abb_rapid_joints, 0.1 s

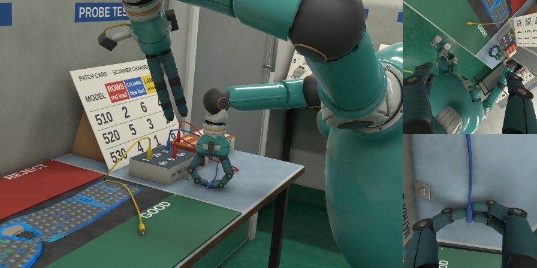R joints 79 30 -66 79 74 -86 -142, 495 -31 0, -4 4 -100, -90 -44 2, 8, tips 0 -14 130, 12 11 131, -12 11 131. L joints 82 128 -60 102 -30 91 -40, 307 421 364, 10 -56 -82, 71 -54 45, 126, tips 0 75 145, 12 -74 147, -12 -74 147. Torso joints 460. Base. Camera -291 1177 542, 55 -79 -27, -81 -58 8
T_ROB_R: MoveAbsJ [79.4,29.8,-66.3,79.5,73.5,-86.0,-142.3], vmax, fine, tool0;
T_ROB_R: g_MoveTo 7.7;
T_ROB_R: Set_thumb [0.0,-13.9,129.7];
T_ROB_R: Set_index [11.5,10.8,130.6];
T_ROB_R: Set_middle [-11.5,10.9,130.7];
T_ROB_L: MoveAbsJ [81.6,128.2,-60.2,102.0,-29.5,90.7,-39.9], vmax, fine, tool0;
T_ROB_L: g_MoveTo 126.1;
T_ROB_L: Set_thumb [0.0,75.1,145.4];
T_ROB_L: Set_index [11.5,-74.0,146.6];
T_ROB_L: Set_middle [-11.5,-74.0,146.6];
Set_torso [460.3];
Set_base [0.0,0.0,0.0];

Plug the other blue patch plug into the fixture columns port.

T_ROB_R: g_MoveTo 7.4;
T_ROB_R: Set_thumb [0.0,-12.6,129.3];
T_ROB_R: Set_index [11.5,9.9,130.4];
T_ROB_R: Set_middle [-11.5,9.1,130.0];
Set_base [-0.1,0.0,0.0];
